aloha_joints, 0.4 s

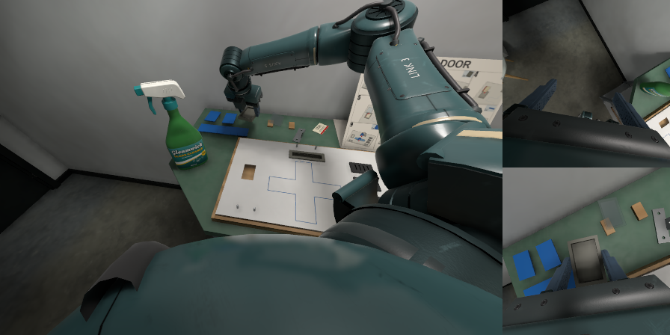R joints 109 40 -121 85 -102 77 -80, 585 -327 78, 27 -38 -88, -81 -59 0, 55. L joints 140 68 -99 119 -80 99 -122, 396 302 309, 46 7 -88, 14 -99 -1, 105. Torso joints 305. Base. Head -31 49. Camera 96 -40 417, 56 -34 -76, -52 -86 0
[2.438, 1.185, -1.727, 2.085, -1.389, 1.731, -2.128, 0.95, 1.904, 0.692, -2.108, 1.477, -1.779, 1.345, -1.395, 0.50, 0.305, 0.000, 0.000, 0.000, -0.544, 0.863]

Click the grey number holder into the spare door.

[2.439, 1.185, -1.727, 2.086, -1.389, 1.731, -2.128, 0.95, 2.013, 0.793, -2.086, 1.920, -1.801, 1.462, -1.198, 0.38, 0.305, 0.000, 0.000, 0.000, -0.543, 0.863]
